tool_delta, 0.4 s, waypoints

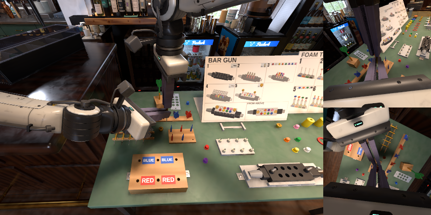R 17 286 320, 0 100 0, -28 0 96, 6. L 13 329 315, 64 50 58, 67 0 -75, 7. Base. Camera 1350, 0 69 72, 100 0 0

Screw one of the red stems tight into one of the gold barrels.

R500500500500500572515 L500500499500500500493 B500500500
